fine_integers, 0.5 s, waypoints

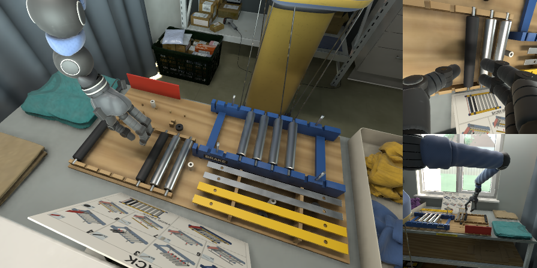R 795 -510 132, 3 33 -94, 7 94 33, 32, tips 0 -28 177, 15 27 178, -15 27 178. Base. Camera 1105 -225 653, -57 -14 -81, -25 97 0
79485,-50983,13212,1103,30762,5221,3245,0,-2786,17657,1517,2708,17808,-1517,2710,17822,0,0,0

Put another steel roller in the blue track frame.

79809,-47702,4054,1247,30751,5219,3266,0,-2757,17643,1517,2633,17797,-1517,2718,17817,5,2,7
